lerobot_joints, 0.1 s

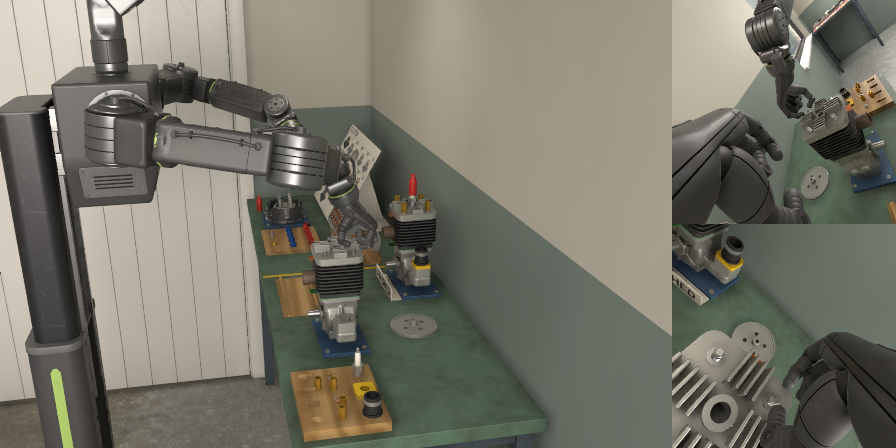R joints 84 24 -104 97 58 -70 83, 514 -31 219, -24 0 -97, 97 -1 -24, 10, tips 14 24 91, 14 55 92, 5 37 62, -8 34 53, -18 33 47. L joints 78 80 -92 114 129 -38 -61, 447 228 313, 12 -29 -95, -35 88 -31, 18, tips 14 -18 90, 14 -60 91, 5 -36 62, -8 -34 55, -18 -32 50. Torso joints 855. Base. Camera 230 -1392 776, 17 93 -34, 98 -18 -2
{"right_j1.pos": 83.7, "right_j2.pos": 23.7, "right_j3.pos": -103.7, "right_j4.pos": 97.1, "right_j5.pos": 58.2, "right_j6.pos": -70.3, "right_j7.pos": 83.0, "right_grip.pos": 12, "right_thumb_x.pos": 14.4, "right_thumb_y.pos": 23.7, "right_thumb_z.pos": 90.6, "right_index_x.pos": 14.5, "right_index_y.pos": 55.2, "right_index_z.pos": 91.7, "right_middle_x.pos": 5.3, "right_middle_y.pos": 36.5, "right_middle_z.pos": 61.8, "right_ring_x.pos": -8.3, "right_ring_y.pos": 34.0, "right_ring_z.pos": 52.7, "right_little_x.pos": -18.1, "right_little_y.pos": 33.3, "right_little_z.pos": 47.2, "left_j1.pos": 77.5, "left_j2.pos": 79.7, "left_j3.pos": -91.6, "left_j4.pos": 113.9, "left_j5.pos": 128.9, "left_j6.pos": -37.8, "left_j7.pos": -60.7, "left_grip.pos": 22, "left_thumb_x.pos": 13.8, "left_thumb_y.pos": -17.9, "left_thumb_z.pos": 90.3, "left_index_x.pos": 14.0, "left_index_y.pos": -60.4, "left_index_z.pos": 91.5, "left_middle_x.pos": 5.2, "left_middle_y.pos": -36.5, "left_middle_z.pos": 62.1, "left_ring_x.pos": -8.4, "left_ring_y.pos": -34.0, "left_ring_z.pos": 55.3, "left_little_x.pos": -18.2, "left_little_y.pos": -32.5, "left_little_z.pos": 49.8, "t1.pos": 855.2, "forward.pos": 0.0, "left.pos": 0.0, "turn_left.pos": 0.0}

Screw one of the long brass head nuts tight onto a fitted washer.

{"right_j1.pos": 87.7, "right_j2.pos": 23.7, "right_j3.pos": -105.8, "right_j4.pos": 98.5, "right_j5.pos": 61.3, "right_j6.pos": -69.6, "right_j7.pos": 83.9, "right_grip.pos": 12, "right_thumb_x.pos": 14.5, "right_thumb_y.pos": 24.2, "right_thumb_z.pos": 90.6, "right_index_x.pos": 14.4, "right_index_y.pos": 55.1, "right_index_z.pos": 91.6, "right_middle_x.pos": 5.3, "right_middle_y.pos": 36.4, "right_middle_z.pos": 61.6, "right_ring_x.pos": -8.3, "right_ring_y.pos": 33.9, "right_ring_z.pos": 54.5, "right_little_x.pos": -18.0, "right_little_y.pos": 33.3, "right_little_z.pos": 47.5, "left_j1.pos": 77.5, "left_j2.pos": 79.7, "left_j3.pos": -91.6, "left_j4.pos": 113.9, "left_j5.pos": 128.9, "left_j6.pos": -37.8, "left_j7.pos": -60.8, "left_grip.pos": 23, "left_thumb_x.pos": 13.8, "left_thumb_y.pos": -17.8, "left_thumb_z.pos": 90.3, "left_index_x.pos": 14.1, "left_index_y.pos": -60.1, "left_index_z.pos": 91.4, "left_middle_x.pos": 5.2, "left_middle_y.pos": -36.5, "left_middle_z.pos": 61.7, "left_ring_x.pos": -8.4, "left_ring_y.pos": -34.2, "left_ring_z.pos": 55.3, "left_little_x.pos": -17.4, "left_little_y.pos": -32.7, "left_little_z.pos": 50.1, "t1.pos": 855.0, "forward.pos": 0.1, "left.pos": 0.0, "turn_left.pos": 0.0}
